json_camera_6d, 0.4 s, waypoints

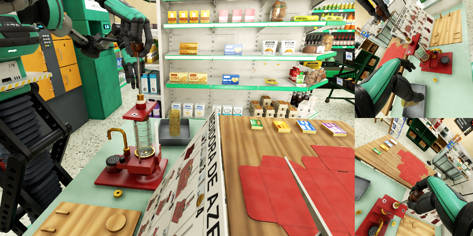R -112 -186 558, 2 91 42, 98 7 -19, 16, tips 16 30 124, 23 60 125, 6 62 125, -10 43 56, -22 42 51. L -185 -143 800, 2 91 41, -51 -35 79, 76, tips 15 -1 124, 24 -92 126, 6 -92 125, -10 -41 66, -21 -39 60. Camera 1255, -1 -91 -41
{"right": {"position": [-0.112, -0.186, 0.558], "rotation": [0.206, -0.413, 0.887, 0.978, 0.071, -0.194], "gripper": 0.016, "thumb": [0.016, 0.030, 0.124], "index": [0.023, 0.060, 0.125], "middle": [0.006, 0.062, 0.125], "ring": [-0.010, 0.043, 0.056], "little": [-0.022, 0.042, 0.051]}, "left": {"position": [-0.185, -0.143, 0.800], "rotation": [-0.862, 0.222, -0.456, -0.507, -0.348, 0.788], "gripper": 0.076, "thumb": [0.015, -0.001, 0.124], "index": [0.024, -0.092, 0.126], "middle": [0.006, -0.092, 0.125], "ring": [-0.010, -0.041, 0.066], "little": [-0.021, -0.039, 0.060]}}

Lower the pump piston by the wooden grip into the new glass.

{"right": {"position": [-0.111, -0.177, 0.562], "rotation": [0.225, -0.412, 0.883, 0.974, 0.081, -0.210], "gripper": 0.001, "thumb": [0.017, 0.041, 0.121], "index": [0.022, 0.054, 0.123], "middle": [0.006, 0.057, 0.123], "ring": [-0.010, 0.043, 0.056], "little": [-0.021, 0.041, 0.051]}, "left": {"position": [-0.185, -0.144, 0.799], "rotation": [-0.862, 0.222, -0.456, -0.507, -0.348, 0.789], "gripper": 0.076, "thumb": [0.015, -0.001, 0.124], "index": [0.024, -0.093, 0.126], "middle": [0.006, -0.092, 0.125], "ring": [-0.010, -0.041, 0.066], "little": [-0.021, -0.039, 0.060]}}
